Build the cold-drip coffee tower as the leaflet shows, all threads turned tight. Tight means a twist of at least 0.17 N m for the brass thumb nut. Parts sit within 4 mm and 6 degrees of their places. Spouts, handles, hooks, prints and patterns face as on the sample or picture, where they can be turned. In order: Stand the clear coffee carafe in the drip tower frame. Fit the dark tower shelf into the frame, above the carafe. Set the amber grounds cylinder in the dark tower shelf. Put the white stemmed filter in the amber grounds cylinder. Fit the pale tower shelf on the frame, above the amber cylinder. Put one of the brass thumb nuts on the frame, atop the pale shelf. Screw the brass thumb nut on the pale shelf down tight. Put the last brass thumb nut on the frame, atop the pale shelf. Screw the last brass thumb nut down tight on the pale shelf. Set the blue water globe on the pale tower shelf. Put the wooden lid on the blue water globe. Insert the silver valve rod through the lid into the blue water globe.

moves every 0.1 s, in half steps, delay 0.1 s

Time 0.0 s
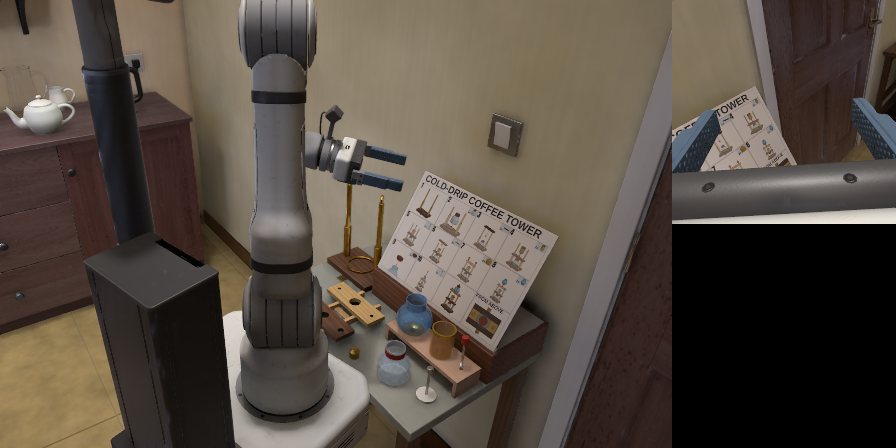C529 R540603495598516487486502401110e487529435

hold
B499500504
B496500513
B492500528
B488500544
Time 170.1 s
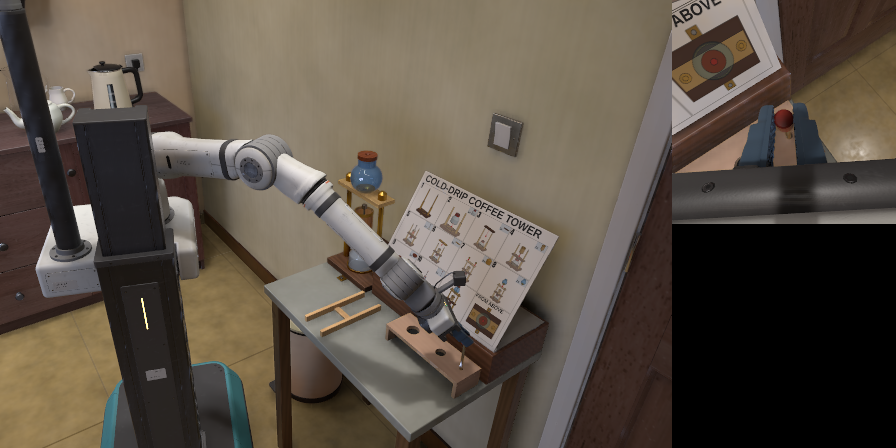C529 R582695480569572506512497401014e469607513

R498442501
R497422507
R494406513
R486402530
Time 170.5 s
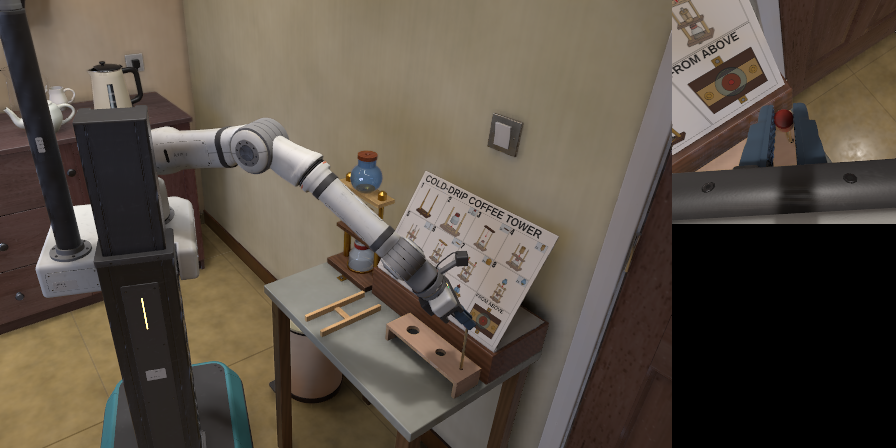C529 R582682481569572506512497401014e467599514

R478408547
R471420563500498500500
R467428575500494500500
R464434582501490502500
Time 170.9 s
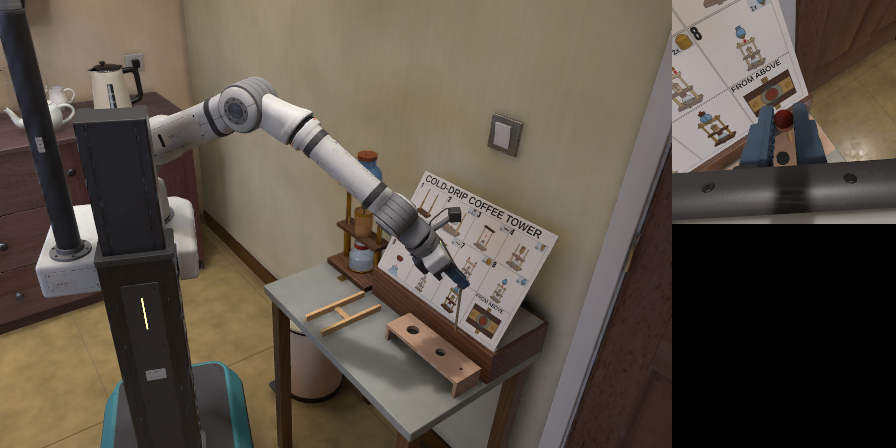C529 R577663492569572507513497401014e461580520

R462436583501486502500
R462438583501486502500
R464438582501486502500
R465436583501484502500
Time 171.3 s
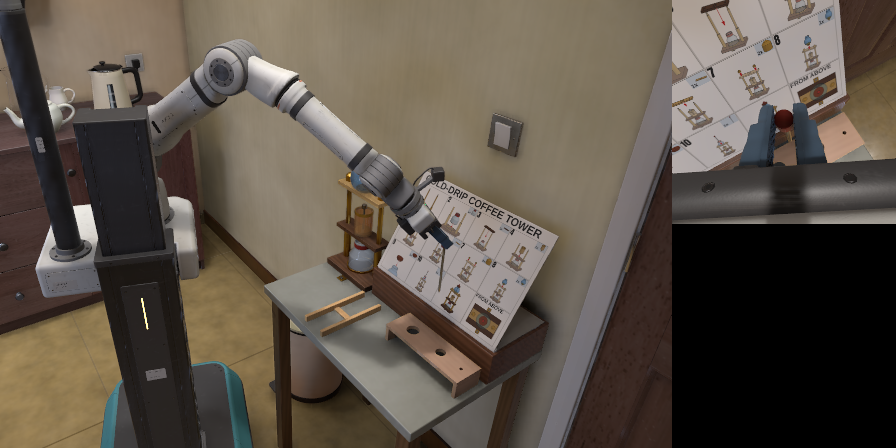C529 R568647512567572514523498403014e451560531

R464434582500484500500
R463434580500486500500
R463434580501486502500
R466432581501486502500
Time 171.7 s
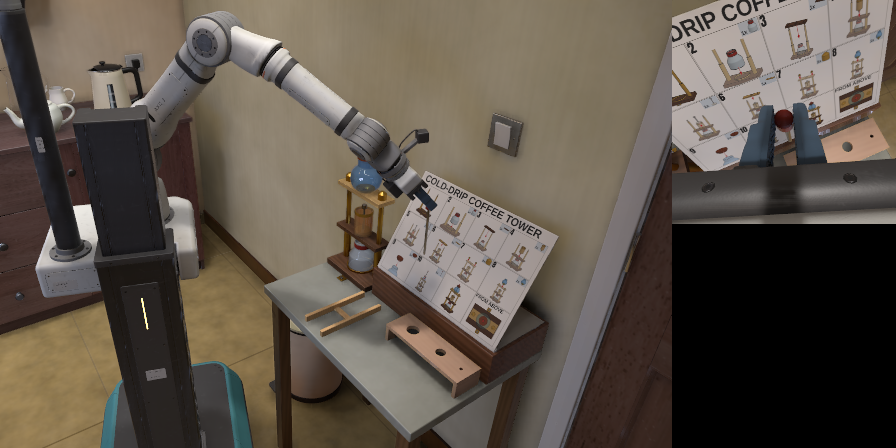C529 R561635527566573520532498405014e443551538

R466432578501486502500
R464432579501486502500
R464432579500486500500
R463434580500484500500
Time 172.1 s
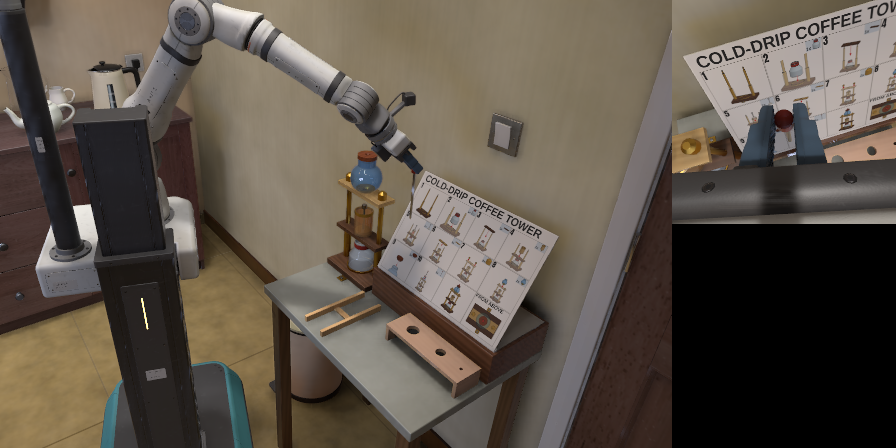C529 R552618547562573528543498410014e430541547

R461436581501484502500
R462438583501486502500
R459442585500486500500
R457446586500486500500
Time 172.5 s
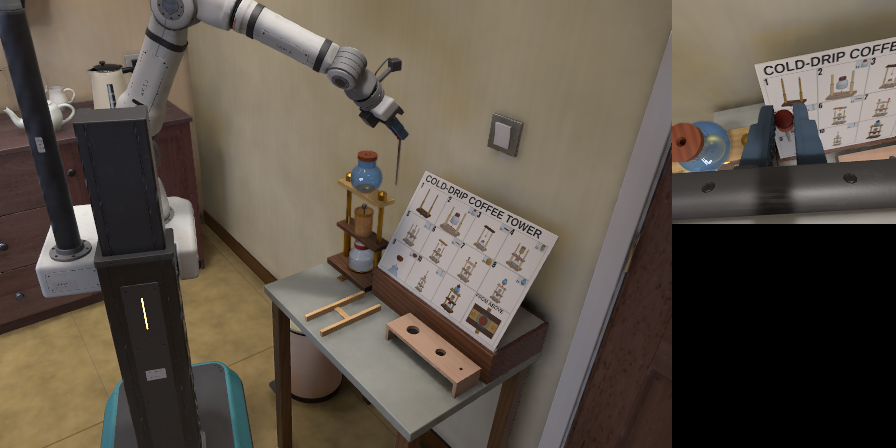C529 R545606562559573534551498414014e423537551

R455448587501486502500
R455456587501488502500
R454464585500492500500
R461478577
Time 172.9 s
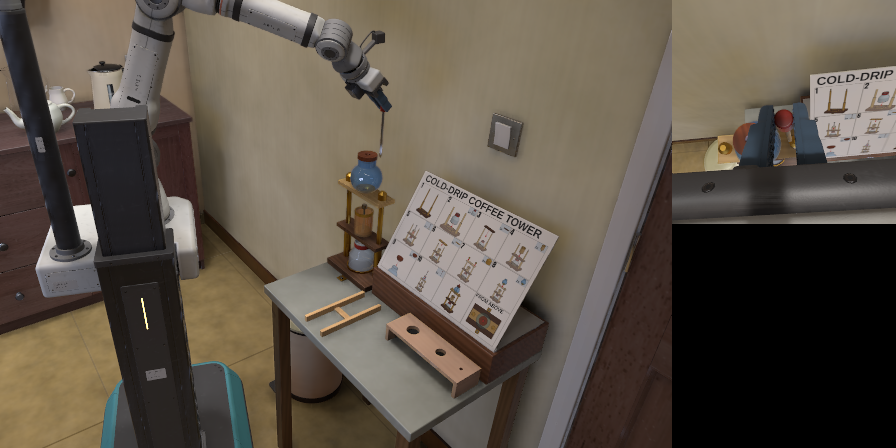C529 R535596581555574539559499419014e413532556

R467494561
R479510539
R492518517
R499518506
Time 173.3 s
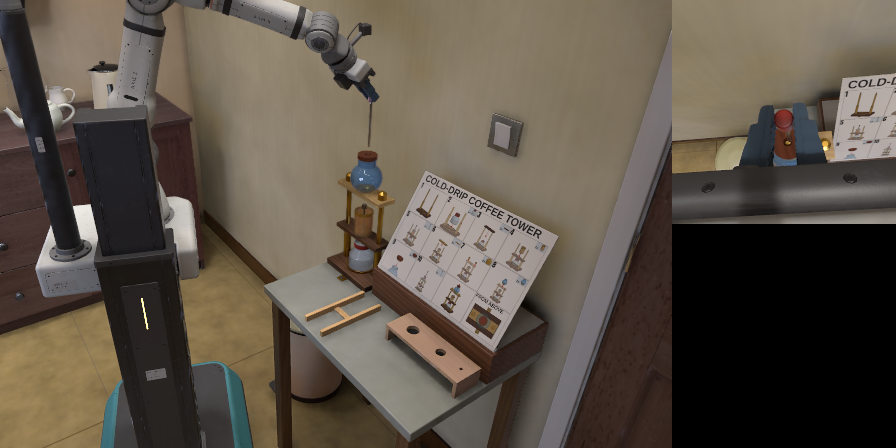C529 R529596592555573539559498420014e406531559

R500510500
hold
hold
hold
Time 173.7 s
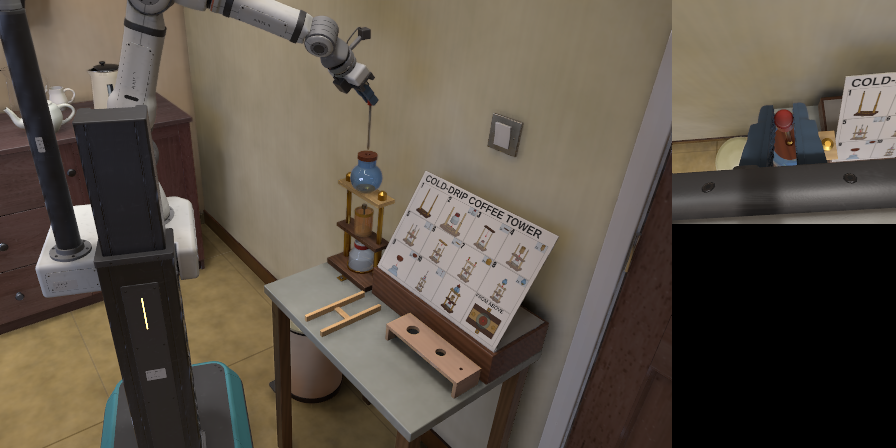C529 R529597593555573539559498420014e407531559

R501506502
R501514502
R501520502
R500522500501498502500
R500528500
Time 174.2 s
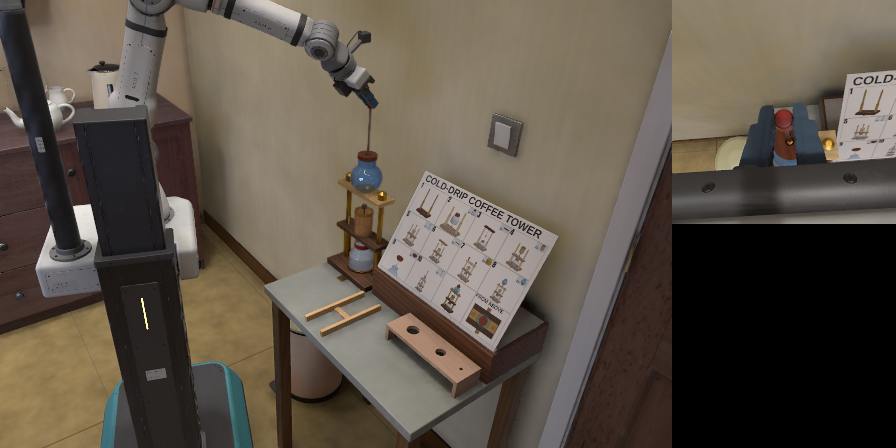C529 R529600593555573539559498420014e408531560

R500536500
R500546500
R500554500
R500558500
